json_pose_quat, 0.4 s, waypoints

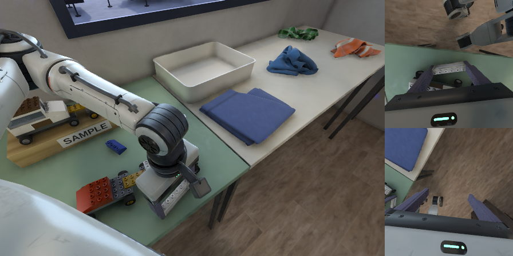R 510 -290 308, 0 0 -100, -4 -100 0, 128. L 285 143 20, 0 0 -100, -96 27 0, 95. Base. Head 24 46. Camera 143 32 464, 63 28 -73, 40 -92 0
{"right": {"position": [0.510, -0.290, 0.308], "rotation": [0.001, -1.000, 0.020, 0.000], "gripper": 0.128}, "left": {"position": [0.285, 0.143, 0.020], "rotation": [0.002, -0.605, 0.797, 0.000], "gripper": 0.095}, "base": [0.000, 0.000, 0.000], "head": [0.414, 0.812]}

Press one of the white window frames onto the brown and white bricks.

{"left": {"position": [0.298, 0.145, 0.073], "rotation": [0.003, -0.580, 0.814, 0.003], "gripper": 0.084}}
